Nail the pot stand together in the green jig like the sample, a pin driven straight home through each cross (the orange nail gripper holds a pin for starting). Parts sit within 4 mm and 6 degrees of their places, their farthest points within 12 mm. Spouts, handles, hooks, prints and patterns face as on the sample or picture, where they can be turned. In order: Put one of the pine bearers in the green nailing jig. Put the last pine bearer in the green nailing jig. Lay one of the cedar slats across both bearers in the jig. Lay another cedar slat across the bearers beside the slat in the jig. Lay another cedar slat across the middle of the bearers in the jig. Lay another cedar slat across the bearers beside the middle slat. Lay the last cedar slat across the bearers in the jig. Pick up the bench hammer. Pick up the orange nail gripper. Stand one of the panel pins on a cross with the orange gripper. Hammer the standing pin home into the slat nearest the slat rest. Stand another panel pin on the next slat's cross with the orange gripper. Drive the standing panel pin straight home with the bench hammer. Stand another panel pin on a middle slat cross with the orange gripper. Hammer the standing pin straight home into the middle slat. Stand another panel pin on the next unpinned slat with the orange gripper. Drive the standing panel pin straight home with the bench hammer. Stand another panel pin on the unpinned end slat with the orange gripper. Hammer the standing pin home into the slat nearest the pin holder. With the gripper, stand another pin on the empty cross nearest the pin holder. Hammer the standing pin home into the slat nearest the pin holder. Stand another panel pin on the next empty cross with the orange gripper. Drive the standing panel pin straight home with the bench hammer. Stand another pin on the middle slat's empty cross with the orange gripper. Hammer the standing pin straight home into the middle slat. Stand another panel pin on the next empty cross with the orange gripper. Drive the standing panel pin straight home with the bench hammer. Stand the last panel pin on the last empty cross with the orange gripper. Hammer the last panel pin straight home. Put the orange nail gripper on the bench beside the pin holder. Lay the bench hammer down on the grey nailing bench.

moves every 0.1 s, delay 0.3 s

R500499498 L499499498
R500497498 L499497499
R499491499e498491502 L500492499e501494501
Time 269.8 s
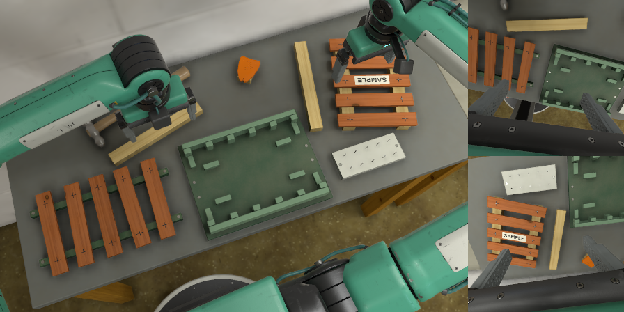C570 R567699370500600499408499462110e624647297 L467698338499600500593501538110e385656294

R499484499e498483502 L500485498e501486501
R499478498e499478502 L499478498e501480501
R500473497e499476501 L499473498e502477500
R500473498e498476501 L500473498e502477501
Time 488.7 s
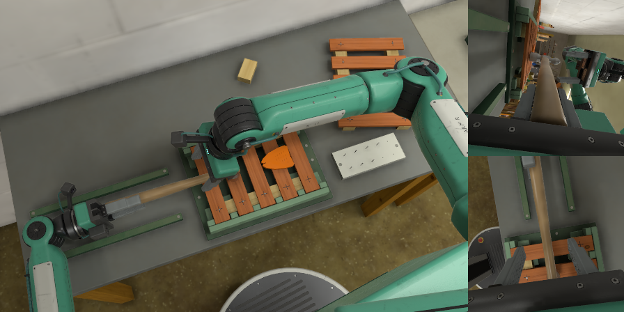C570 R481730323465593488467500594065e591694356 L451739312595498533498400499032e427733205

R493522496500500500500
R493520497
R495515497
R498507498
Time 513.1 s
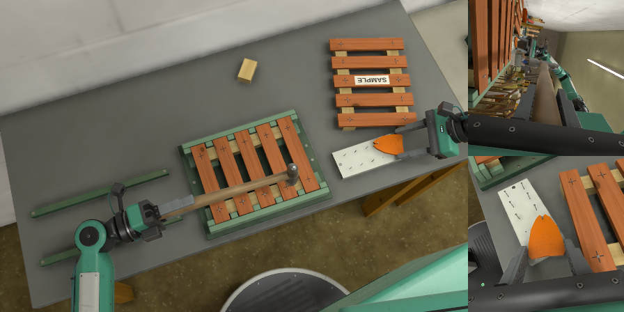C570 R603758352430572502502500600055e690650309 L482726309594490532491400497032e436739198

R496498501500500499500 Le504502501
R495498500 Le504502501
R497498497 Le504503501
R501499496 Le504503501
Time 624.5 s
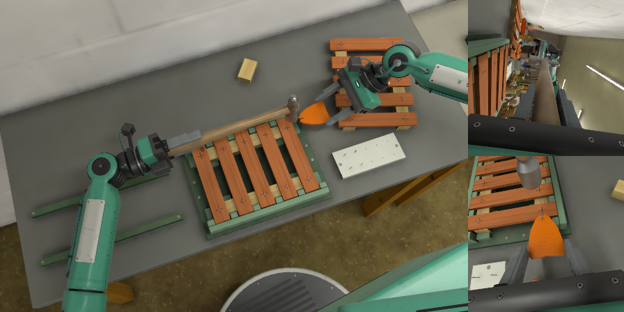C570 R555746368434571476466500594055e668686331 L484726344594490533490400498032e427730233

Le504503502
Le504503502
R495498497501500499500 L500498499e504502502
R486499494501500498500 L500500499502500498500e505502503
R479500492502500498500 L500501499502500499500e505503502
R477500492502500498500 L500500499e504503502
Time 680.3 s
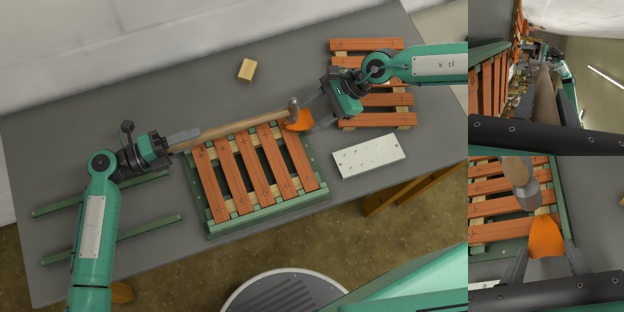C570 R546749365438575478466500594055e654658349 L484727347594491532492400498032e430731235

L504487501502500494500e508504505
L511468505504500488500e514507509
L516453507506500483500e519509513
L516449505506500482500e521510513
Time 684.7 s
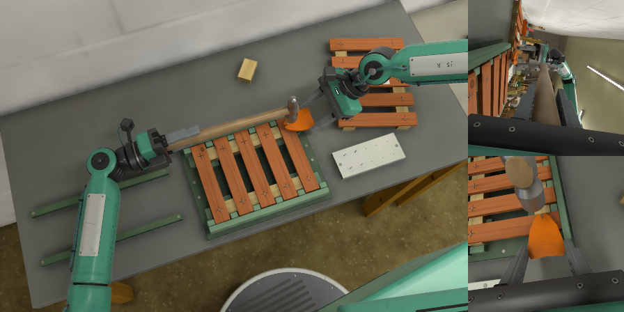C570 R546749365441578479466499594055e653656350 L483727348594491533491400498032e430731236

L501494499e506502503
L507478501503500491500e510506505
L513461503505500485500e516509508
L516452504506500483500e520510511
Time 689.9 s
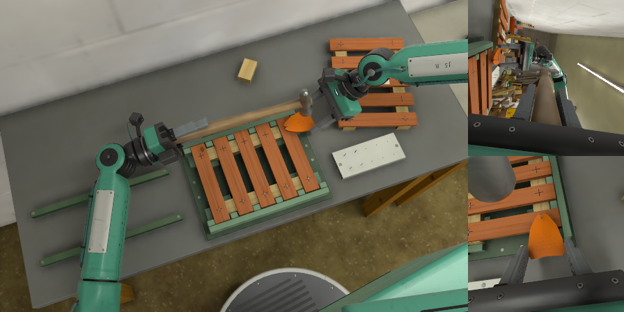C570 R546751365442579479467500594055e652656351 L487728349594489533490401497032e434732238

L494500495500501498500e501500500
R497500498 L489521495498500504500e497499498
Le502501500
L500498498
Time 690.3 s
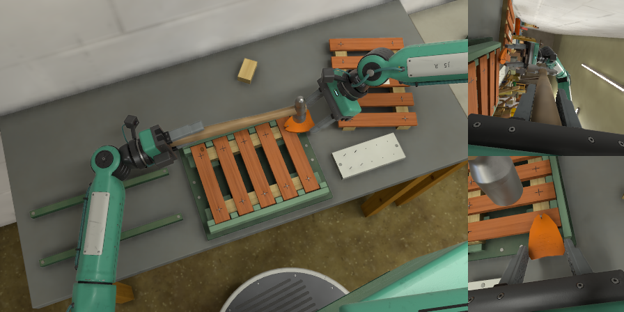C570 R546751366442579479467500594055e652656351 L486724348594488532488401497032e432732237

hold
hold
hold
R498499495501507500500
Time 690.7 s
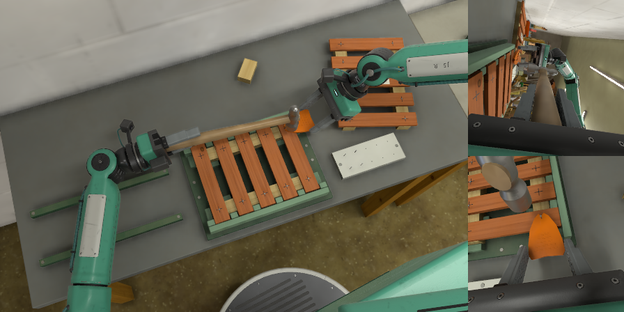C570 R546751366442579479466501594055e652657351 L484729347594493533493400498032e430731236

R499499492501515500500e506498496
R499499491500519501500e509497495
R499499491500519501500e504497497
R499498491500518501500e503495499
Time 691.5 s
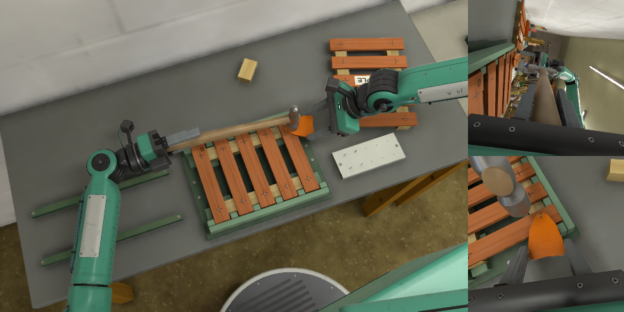C570 R547752361439579500500500600055e655654349 L483729347594493533493400498032e430731236

R506498497
hold
hold
hold
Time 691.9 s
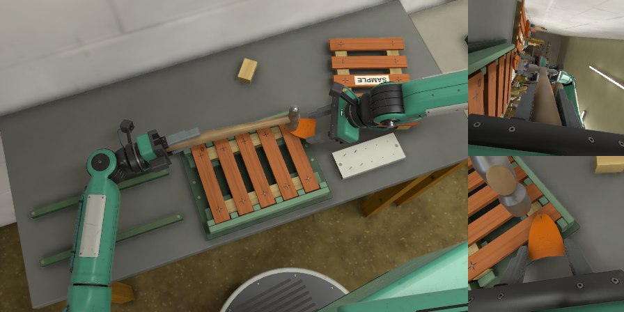C570 R548751360439579508514501599055e660658345 L483729347594493533493400498032e430731236

R505499498e505503496
R509497497e509504492 Le504502502
R509494497e509502493 Le504503502
R503492497e504502496
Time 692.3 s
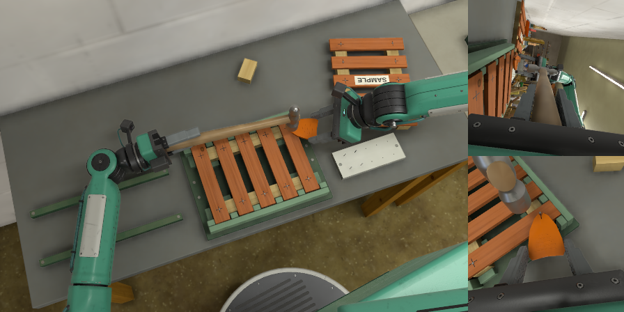C570 R549751359439579508514500599055e661658344 L483729348594493533493400498032e430731236

R493494492500495500500
R484498486500490500500
R478500482500487500500
R476501479500485500500
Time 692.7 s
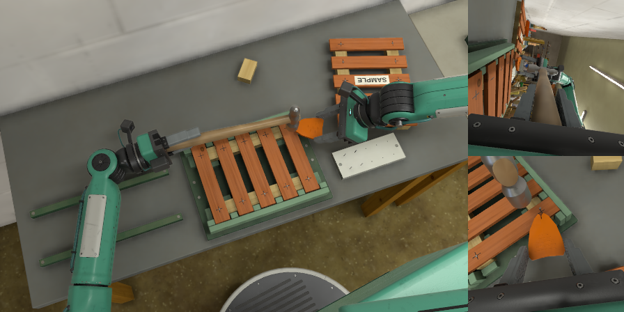C570 R552749359439579508513501599055e665659341 L484729347594493533493400498032e430731236

R476501478500484500500e471496520
R476501478500484500500e469496520 Le504502502
R476500479500485500500 Le504502502
R478501479499486500500 Le504503502
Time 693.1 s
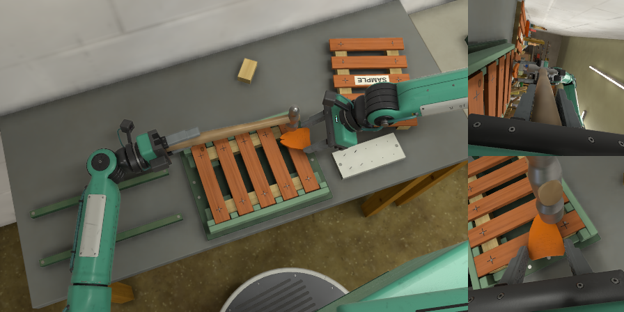C570 R543750351438579495493501600055e658659346 L483729348594493533493400498032e430731236

R483502485499490501500
R487503489501492501510
R491502493
hold
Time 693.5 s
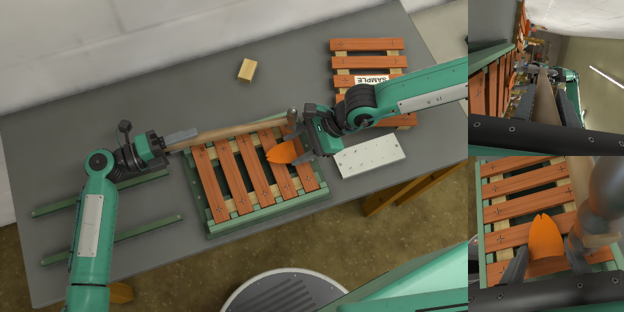C570 R534751344440578482474502597055e647658353 L482729347594493532493400498032e430730236

R495498496501497499500
hold
hold
hold
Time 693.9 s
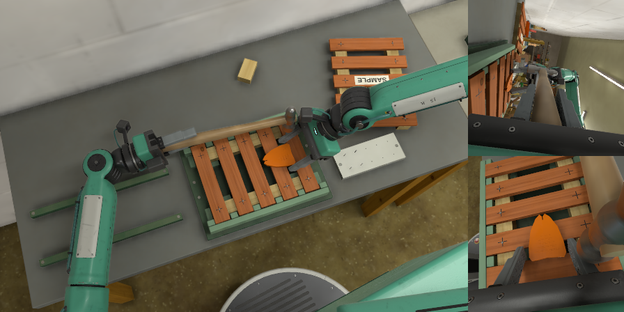C570 R533752342440578480471502596065e644659354 L481729347594493533493400498032e429730235

R495498497500497502500
R495498497500497506500
R496499497500496507500
R497498497500497506500
hold
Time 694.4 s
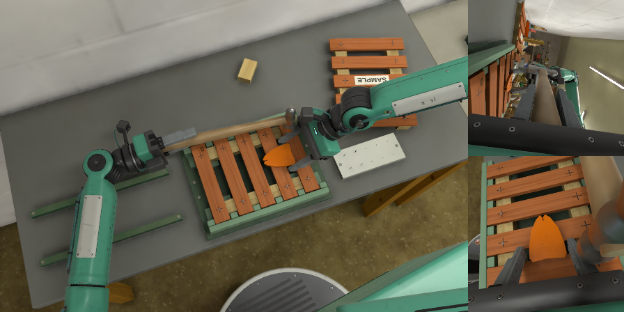C570 R532752342438576479470502596065e645660354 L481729347594493533493400498032e429731235

R498499498501498501460
R497498498501498500460
R498498498501498499460
R498498498501499499490
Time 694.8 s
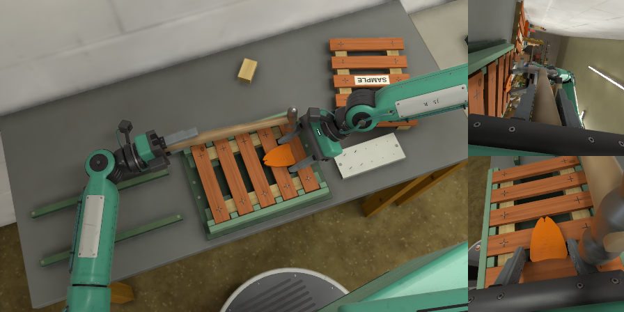C570 R532752342433571478469500595063e649664352 L482729347594492533492400498032e430731235

R498499498501499499490
R498499498500499499490
hold
hold
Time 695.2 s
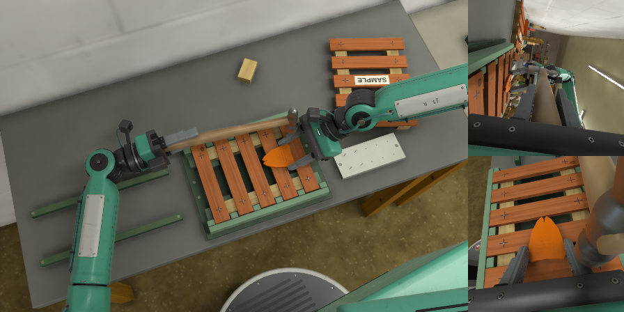C570 R532752342433571478469500595054e649664352 L482729347594492532492400498032e430731236

R499497499
R502491500
R507485503
R522486512502499499500
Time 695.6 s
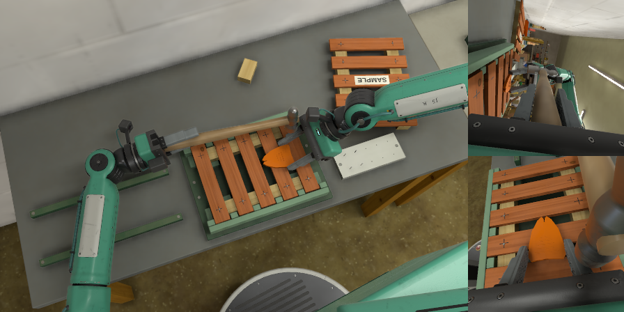C570 R532752342433571477468501595054e649665352 L482729347594492532492400498032e430731236

R536491520
R543495523501500498500e532496478
R542497522 L500496500
R533497517500500498500 L499499506501500495500
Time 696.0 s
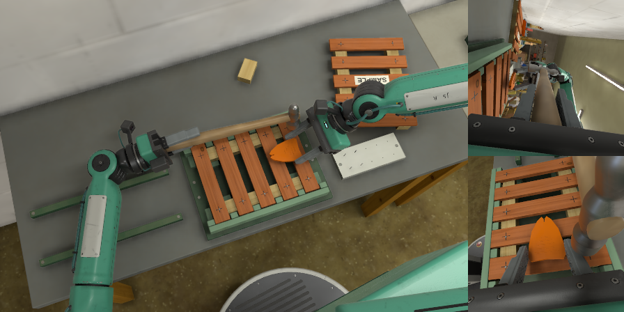C570 R538748346434572477467499594054e654663349 L483729347594491533492400498032e431732236

R523498511 L498501512
R512499506 L498500510
hold
hold
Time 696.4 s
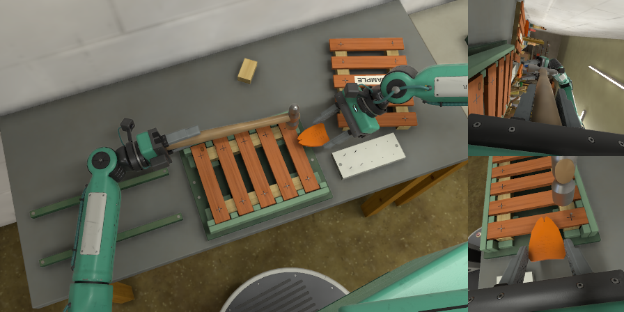C570 R554746354435573478467500594054e666662340 L483729349594492532492400498032e431731237

hold
hold
hold
L508477502502500490500
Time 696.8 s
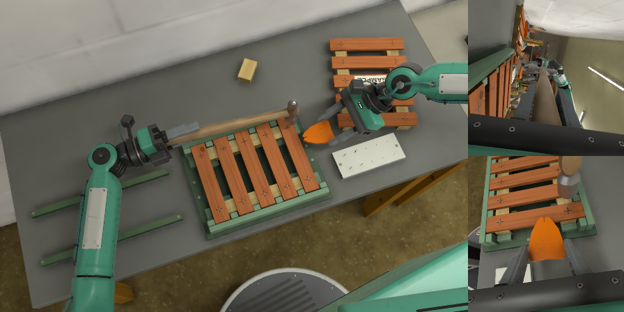C570 R556747355436573477467500594054e668662338 L483730351594492533492400498032e432731240

L516456504505500484500
L518446504506500482500
L513464502504500488500
L494546497496501512500
L478609491489501531500e475485495
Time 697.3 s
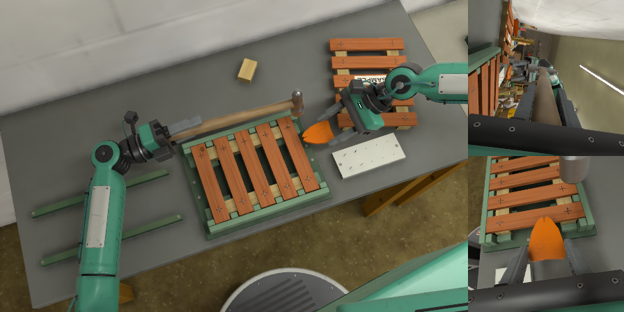C570 R556747355436573478467500594054e668662338 L486721353593481533482402495032e435733241

L491530496497500508500e489493498
L512416504509500474500e517508508
L508473500502500494500e504502503
L486576492492500521500e488493496
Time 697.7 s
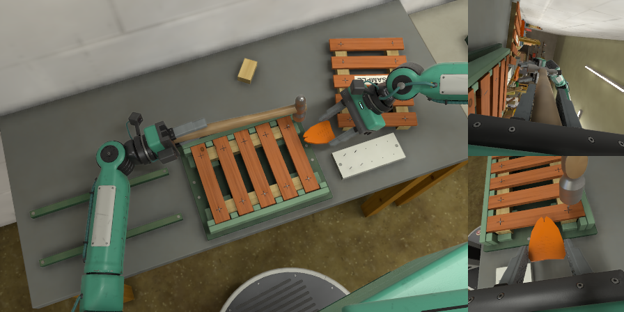C570 R556747355436573478467500594054e668662338 L486736352595498533498400501032e433731241

L493527496497500506500e496498498
L511415504510500474500e519509509
L506473500503500494500e504501504
L486576491492501521500e489493497
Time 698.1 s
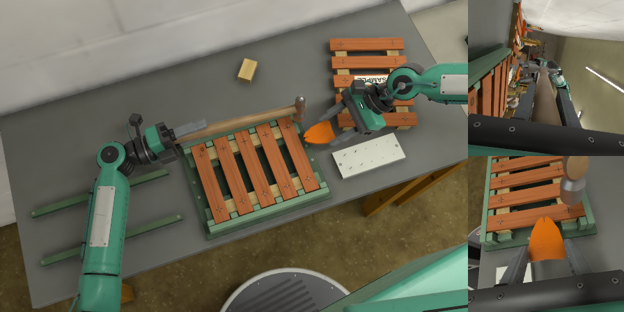C570 R556747355435573478467500594054e668662338 L485738352594498533498400501032e433731241

L493528495497500506500e496498499
L511417504510500473500e520510509
L506474500503500493500e505502504
L486575492492501520500e490494498
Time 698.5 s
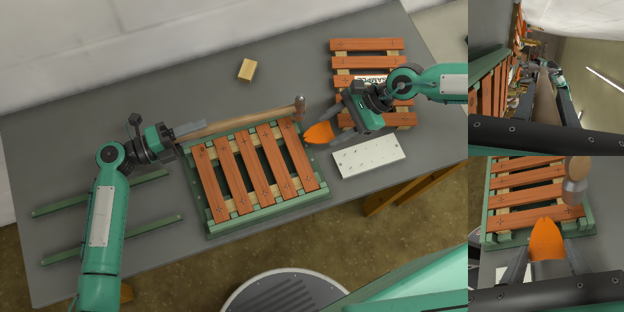C570 R556747355435573478467500594054e668662338 L486737352594499533499400501032e432731240

L493526496497500506500e497499499
L511414504510500472500e520510509
L506470500503500492500e505502503
L485574491492501520500e490494497
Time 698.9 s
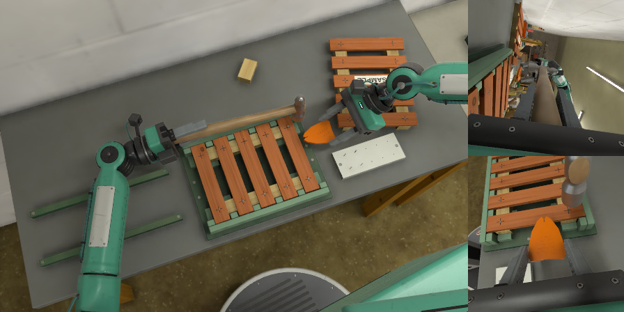C570 R556747355435573478467500594054e668662338 L486737352594500533499400501032e432731240

L487547493495500512500e491496496
L502445501507500482500e510505503
L504452499505500487500e507503502
L493500495500501499500e500500499
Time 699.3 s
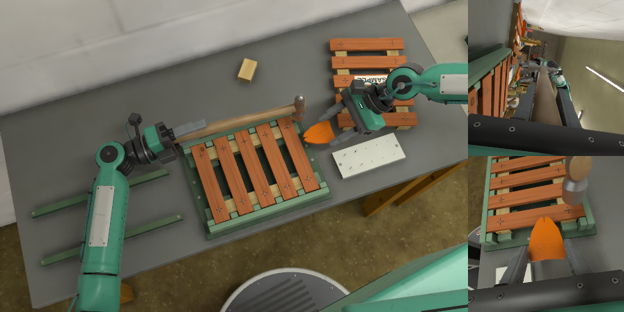C570 R556747355435573478467500594054e668662338 L486737352594499533499400502032e432731240

L490522494e497499498
L494507497500500499500e502501500
Le506503501
hold
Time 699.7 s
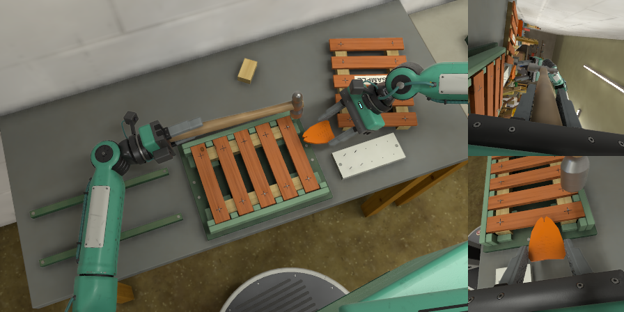C570 R556747355436573478467500594054e668662338 L484728352594491532491400498032e432731240

hold
hold
L500497499
L501497499
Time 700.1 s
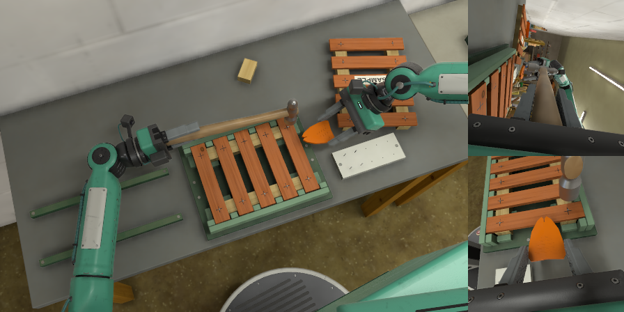C570 R556747355436573478467500594054e668662338 L483730351594493532493400499032e431730240

hold
hold
hold
L507480499503500490500
L515462500505500484500
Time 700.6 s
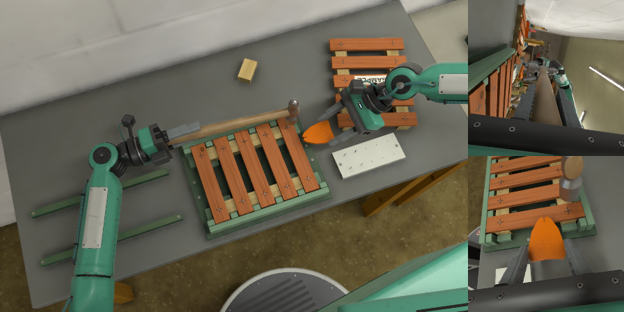C570 R556747355436573478467500594054e668662338 L483730352594493532493400499032e432730240

L517452501506500481500
L512466501504500487500
L494545497496500512500
L478608492489500531500e476486495
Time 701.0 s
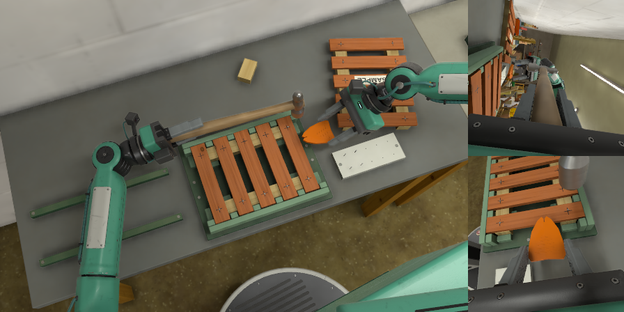C570 R556747355436573477467500594054e668662338 L486723352593482532483402496032e435733240

L491529496497500507500e490494498
L512416504510500474500e518508508
L508473500503500494500e504501503
L486577491492501521500e488493497
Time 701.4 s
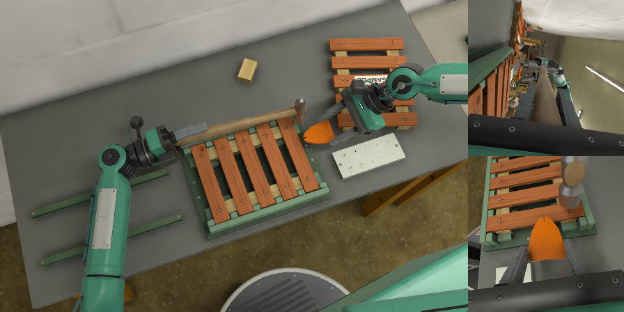C570 R556747355436573478467500594054e668662338 L486739351594498533498400501032e433732240

L493527496497500506500e496499498
L511415505509500474500e519509508
L506473500502500495500e504501503
L486576491492501521500e489493497
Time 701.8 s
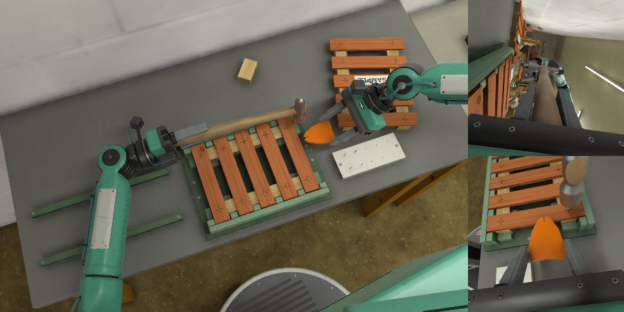C570 R557747355435573478467500594054e668662338 L486739351594498533497400501032e433732240

L493526496497500506500e496499498
L511415505510500473500e519509508
L506473500503500493500e504501503
L486577491493501521500e490493497
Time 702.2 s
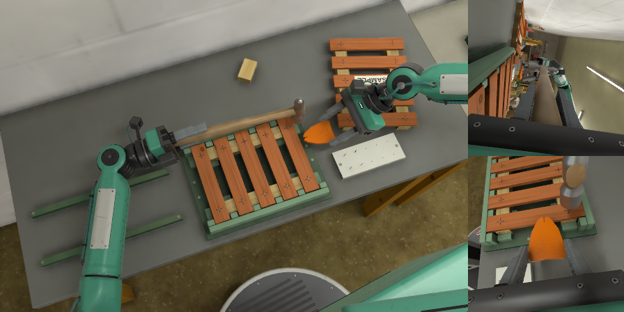C570 R556747355435573478467500594054e668662338 L486739351594499533498400502032e433731239

L493527495497500506500e497499498
L511416505509500474500e519509508
L506474500503500494500e504502503
L486574492493501520500e490494498
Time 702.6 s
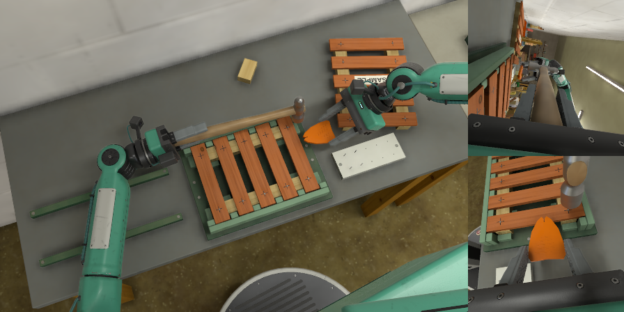C570 R556747355435573478467500594054e668662338 L486739351594499533498400501032e433731240

L494527496497500506500e497499498
L512414505509500474500e519509508
L505471500503500493500e504501502
L485574490493501520500e489493497
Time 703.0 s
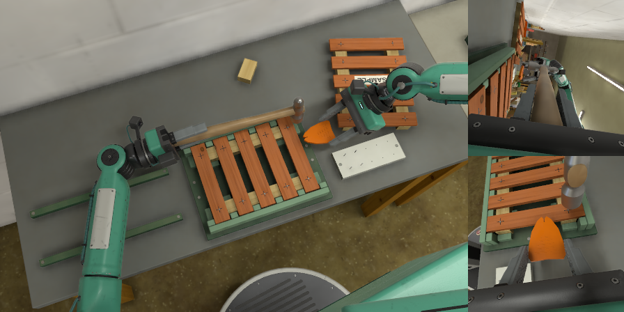C570 R556747355435573478467500594054e668662338 L486740351594499533498400501032e433732240

L487546493495500511500e492496496
L501446501506500482500e510506503
L505452500505500487500e506503501
L493501494501501499500e500500499
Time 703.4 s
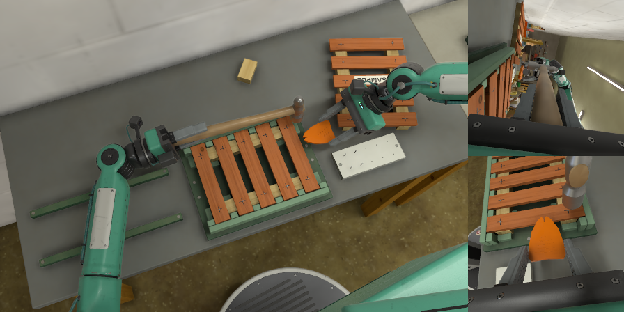C570 R556747355435573478467500594054e668662338 L486739351595500533499400501032e432731240

L490521494498500504500e498499498
L494506498e502501500
Le506503502
hold
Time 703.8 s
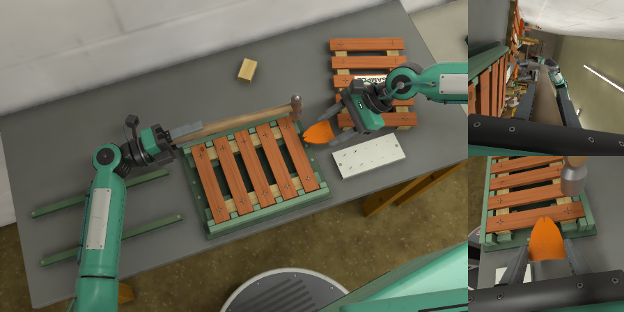C570 R556747355436573478467500594054e668662338 L485730351594491532491400498032e432731239

hold
hold
L509478499503500490500
L517459500506500484500
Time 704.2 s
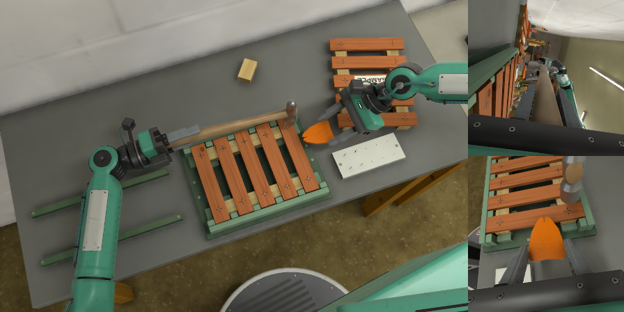C570 R556747355436573478467500594054e668662338 L483732351594493533493400499032e432731239

L520448501507500481500
L513466501504500487500
L494546497495500512500
L478609492489501531500e476486496
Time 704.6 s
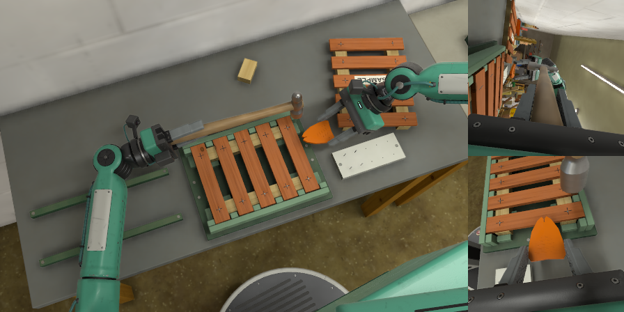C570 R556747355436573477467500594054e668662338 L487724351593482532483402495032e435733239

L491528496497500507500e490494499
L512414504510500473500e519509508
L507471500503500493500e505502503
L486572491493501520500e488492498
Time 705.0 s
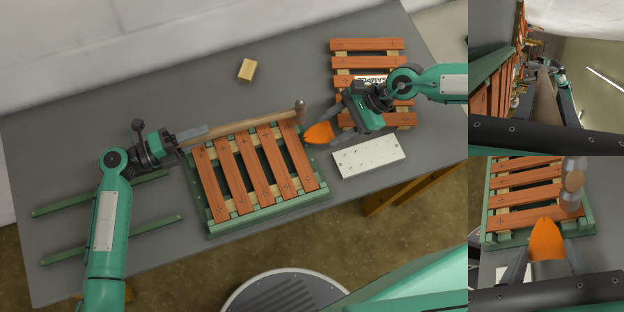C570 R556747355436573478467500594054e668662338 L485740350594498533497400500032e434733239

L486546493495500512500e490495496
L500447501506500484500e509505503
L504454499504500487500e506504501
L493501495500500499500e499499499
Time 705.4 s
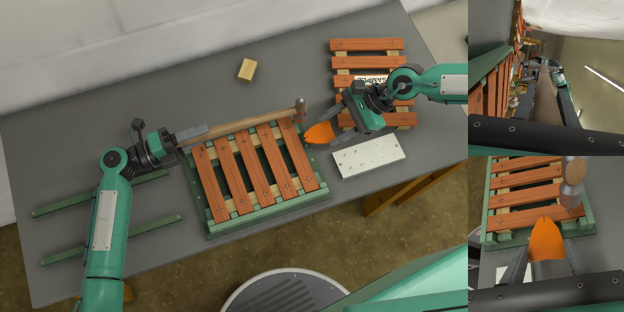C570 R556747355435573478467500594054e668662338 L487739350594497533497400501032e433732239

L490522494498500505500e497498498
Le501500501
hold
hold
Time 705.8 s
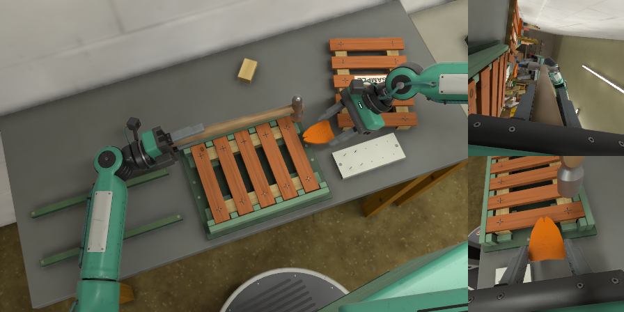C570 R556747355436573478467500594054e668662338 L485731350594489533489401498032e433732238

hold
hold
R510499495 L492494496501500496500
R521498492 L483489494
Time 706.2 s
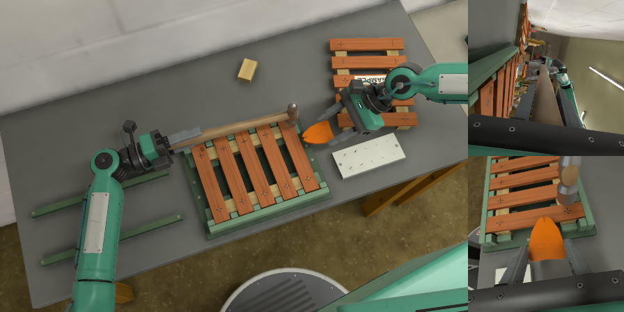C570 R556747355436573477467500594054e668662338 L484733349594492533492400499032e432732238

R534498488500499501500 L476484491
R542498486500498502500 L473482489
R546498485500498502500 L476485490502500496500
R548498484500498501500 L481488493
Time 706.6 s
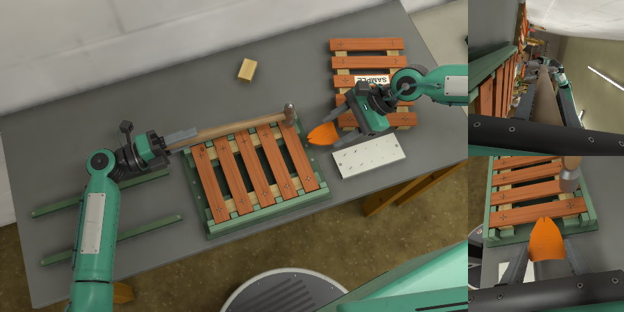C570 R562746354435573478467500594054e674661332 L479731348594491532491400499032e429730236

R547499484499498501500 L491493496
R545502486499498501500
R536512490499498501500
R523521495 L499498499
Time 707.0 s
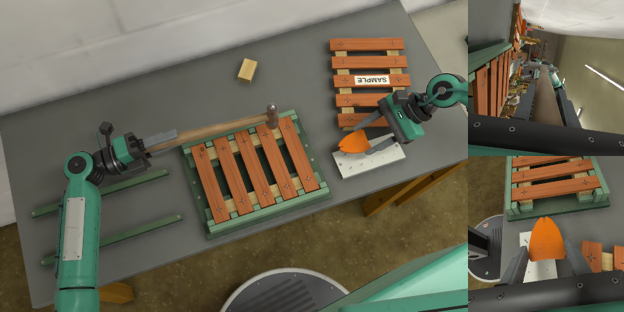C570 R579746348434571476465499594054e684658320 L471726345594490532490401498032e427729234

R512524499
R506520500
R503512499
hold
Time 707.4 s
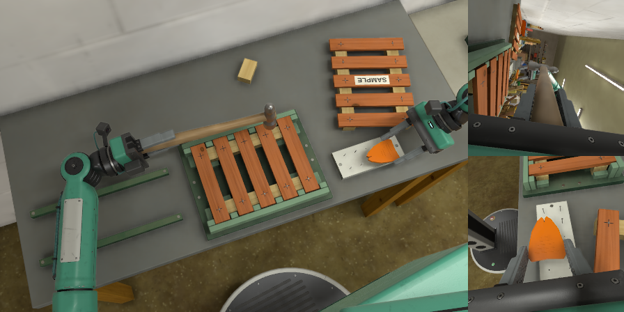C570 R594751345433570474463500593054e689656311 L470726345594490532490400498032e426729234

hold
hold
hold
hold
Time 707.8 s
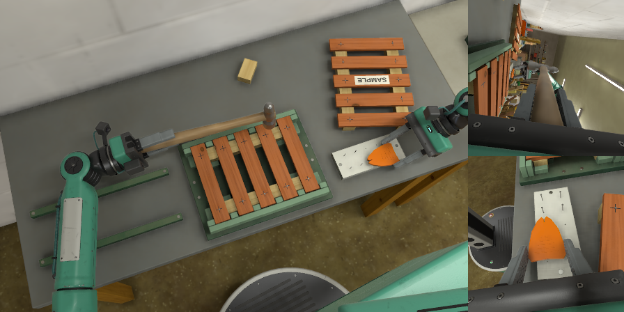C570 R596757345434570474463500593054e687658314 L470726345594490532490400498032e426728234

R491498496502500496500
R484498493503500493500
R483498493503500495500
R487499495
R493500496
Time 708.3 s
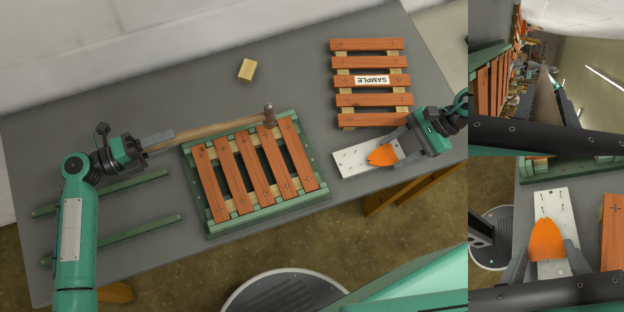C570 R595757344435572474463500593054e687658314 L470726345594490532490400498032e426728234

R494500496500500502500
R495500495499500504500
R496501495498499506500
R498501496498499506500
